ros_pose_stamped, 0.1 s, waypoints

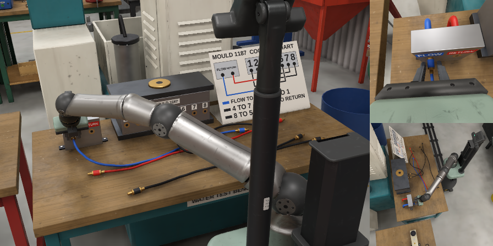R 666 509 71, 59 0 -81, 0 -100 0, 29. Camera -699 524 774, 85 -28 -46, -32 -95 -3
pose: {position: {x: 0.6656, y: 0.5087, z: 0.0705}, orientation: {x: -0.951, y: 0.001, z: -0.309, w: 0.001}}
gripper: {position: 0.0287}

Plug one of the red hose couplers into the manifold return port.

pose: {position: {x: 0.6657, y: 0.5093, z: 0.0699}, orientation: {x: -0.951, y: -0.001, z: -0.308, w: -0.001}}
